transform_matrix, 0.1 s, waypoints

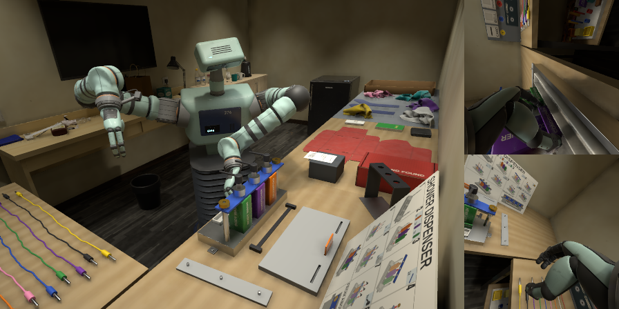R 573 -327 280, 0 0 -100, 100 9 0, 36, tips 13 15 104, 20 63 106, 5 64 105. L 571 6 51, 46 48 -75, -72 69 0, 38, tips 13 -5 104, 13 -73 105, 5 -38 53. Base. Camera 1297 -126 544, -91 13 -40, 17 98 -6
right matrix: -0.090 0.996 0.002 0.573 0.996 0.090 0.004 -0.327 0.003 0.002 -1.000 0.280; gripper: 0.036; thumb: 0.013 0.015 0.104; index: 0.020 0.063 0.106; middle: 0.005 0.064 0.105
left matrix: -0.516 -0.721 0.463 0.571 -0.539 0.693 0.478 0.006 -0.666 -0.003 -0.746 0.051; gripper: 0.038; thumb: 0.013 -0.005 0.104; index: 0.013 -0.073 0.105; middle: 0.005 -0.038 0.053
base: 0.000 0.000 0.000

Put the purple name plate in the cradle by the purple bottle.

right matrix: -0.090 0.996 0.002 0.573 0.996 0.090 0.003 -0.327 0.002 0.002 -1.000 0.280; gripper: 0.037; index: 0.020 0.063 0.105
left matrix: -0.516 -0.721 0.462 0.571 -0.539 0.693 0.479 0.006 -0.666 -0.002 -0.746 0.050; gripper: 0.040; thumb: 0.013 -0.003 0.104; index: 0.013 -0.074 0.105
